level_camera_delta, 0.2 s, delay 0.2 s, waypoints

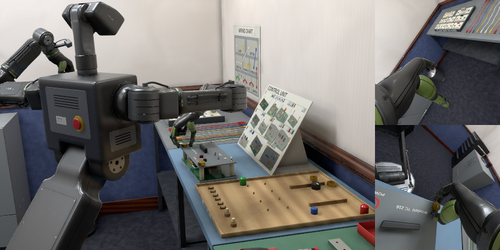R -36 498 1645, 0 100 -1, -100 0 1, 33, tips 15 23 124, 23 71 125, 6 71 125, -10 41 66, -21 39 60. L -535 258 1852, 0 100 -1, -31 -1 -95, 96, tips 15 12 123, 21 -106 124, 4 -106 125, -13 -107 122, -28 -104 102. Base. Camera 579, -1 25 97, 100 5 0

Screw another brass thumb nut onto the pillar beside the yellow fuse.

R502498502500409500501t500500500i500500500m500500500r500500500l500500500 L500500500500500500500 B500500500
